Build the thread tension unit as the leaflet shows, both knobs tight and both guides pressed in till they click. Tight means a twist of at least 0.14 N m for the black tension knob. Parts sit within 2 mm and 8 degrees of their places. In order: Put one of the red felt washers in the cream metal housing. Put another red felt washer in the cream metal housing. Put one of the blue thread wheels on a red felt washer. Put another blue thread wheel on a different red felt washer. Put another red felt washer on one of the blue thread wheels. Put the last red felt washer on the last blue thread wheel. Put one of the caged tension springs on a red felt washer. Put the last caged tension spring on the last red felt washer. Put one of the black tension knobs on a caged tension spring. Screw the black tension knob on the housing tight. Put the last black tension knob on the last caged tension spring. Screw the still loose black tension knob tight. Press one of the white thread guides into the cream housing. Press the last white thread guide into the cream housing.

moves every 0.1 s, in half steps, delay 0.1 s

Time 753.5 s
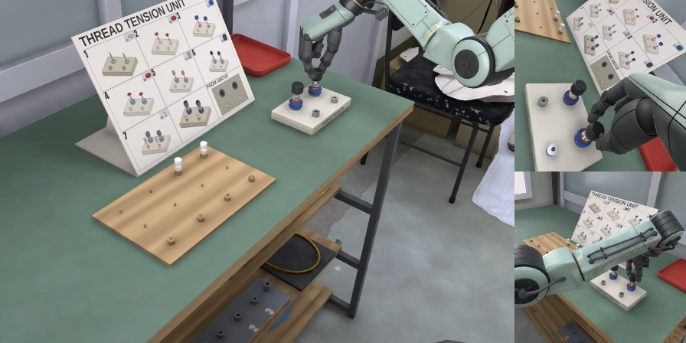C536 R545658573500600500401500486003t506540649i535571650m508554584r487550574e618618511

Rt512505498i493495497
Rt512506498i493494497
Rt511507498i494493498
Rt509508498
Rt504499500i498502500
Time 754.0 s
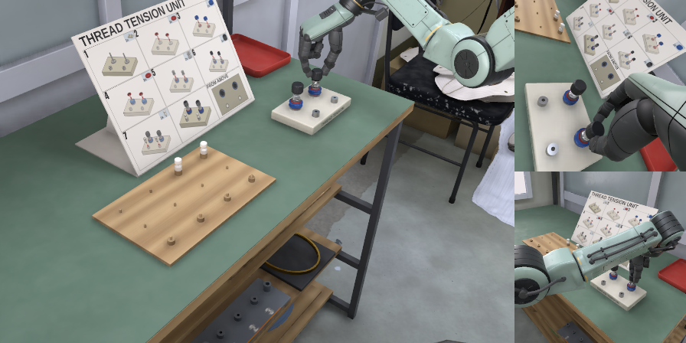C536 R545659574500600500401500486011t516534649i523575650m508554584r487550574e618618511

Rt502496500i499505500
Rt500495500i500505500
Rt495497500i505503500
Rt487502500i512498500
Rt483507500i516493500
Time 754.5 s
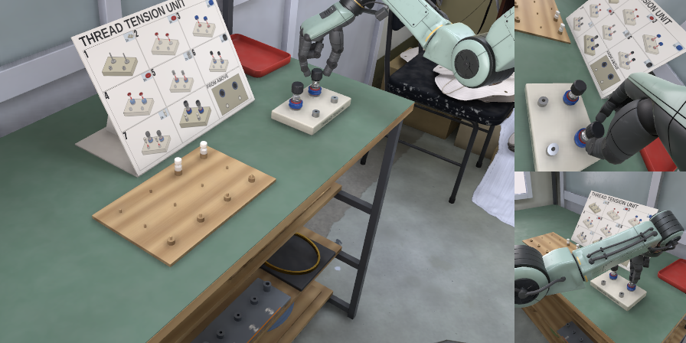C536 R545658573500600500401500486019t519529649i523580650m508554584r487550574e618618511

Rt485509500i513491500
Rt494509499i505491499
Rt503510499i498491498
Rt508511499i494490498
Rt509506500i495493499
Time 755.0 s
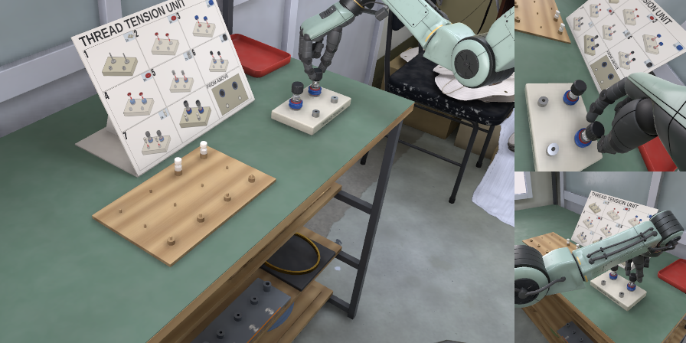C536 R545659573500600500401500486002t502541649i538569649m508554584r487550574e618618511

Rt508504500i496494499
Rt509503500i495495498
R500502500t510503499i494496497
Rt511504499i493496497
Rt511504498i492496497
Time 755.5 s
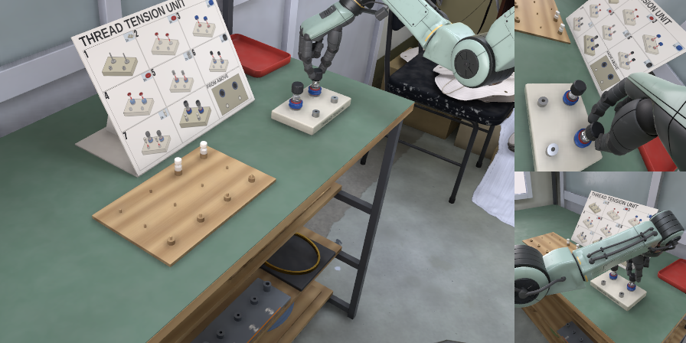C536 R545658573500600500401500486004t507539649i534571650m508554584r487550574e618618511

Rt512506498i493495498
Rt511507498i493494498
Rt510508498i495493498
Rt505499500i496501500
Rt503497500i498504500
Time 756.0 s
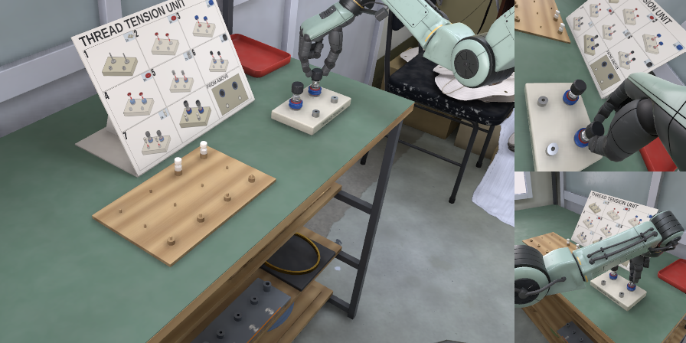C536 R545659574500600500401500486011t517534649i522575650m508554584r487550574e618618511

Rt502495500i500505500
Rt497497500i503504500
Rt490500500i510500500
Rt484505500i515495500
Rt484509500i515492500
